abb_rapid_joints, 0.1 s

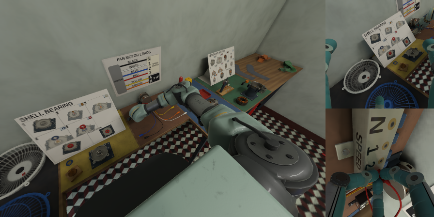R joints 72 24 -111 83 48 -84 137, 652 -209 46, 67 -31 -67, 61 -28 74, 5, tips 0 -10 142, 10 3 143, -11 2 144. L joints -31 46 79 110 -89 101 -152, 284 510 375, 80 -54 -25, -50 -84 21, 142, tips 0 82 147, 71 -41 147, -71 -41 147. Torso joints 442. Base. Head -33 48. Camera 92 -41 674, 57 -37 -74, -54 -84 0
T_ROB_R: MoveAbsJ [72.3,24.3,-111.1,83.1,48.0,-84.4,137.2], vmax, fine, tool0;
T_ROB_R: g_MoveTo 5.4;
T_ROB_R: Set_thumb [0.0,-10.5,142.1];
T_ROB_R: Set_index [9.9,3.0,143.3];
T_ROB_R: Set_middle [-11.0,2.3,143.6];
T_ROB_L: MoveAbsJ [-31.4,45.6,78.9,110.0,-89.3,100.6,-152.1], vmax, fine, tool0;
T_ROB_L: g_MoveTo 142.1;
T_ROB_L: Set_thumb [0.0,82.0,146.6];
T_ROB_L: Set_index [71.1,-41.1,146.5];
T_ROB_L: Set_middle [-71.1,-41.1,146.5];
Set_torso [441.6];
Set_base [0.0,0.0,0.0];
Set_head [-32.8,47.5];

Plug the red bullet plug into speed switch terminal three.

T_ROB_R: MoveAbsJ [73.4,25.0,-111.3,87.7,50.0,-88.6,140.0], vmax, fine, tool0;
T_ROB_R: g_MoveTo 30.0;
T_ROB_R: Set_thumb [0.0,-22.5,147.1];
T_ROB_R: Set_index [20.9,13.0,147.3];
T_ROB_R: Set_middle [-21.0,13.3,147.6];
T_ROB_L: MoveAbsJ [-31.5,45.4,78.8,110.0,-89.3,100.6,-152.4], vmax, fine, tool0;
Set_torso [443.3];
Set_base [0.0,0.1,0.0];
Set_head [-32.7,47.5];
